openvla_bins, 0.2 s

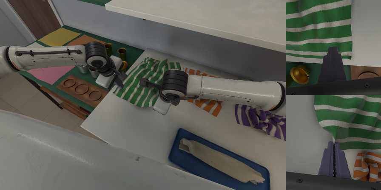R 91 38 558, 4 26 97, 48 -85 21, 3. L -113 -48 622, 12 30 95, -43 87 -22, 0. Base. Head 18 55. Camera 1335, 0 -57 -82

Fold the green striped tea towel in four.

128 128 128 128 128 128 0 128 128 128 127 128 128 0 128 128 128 128 128
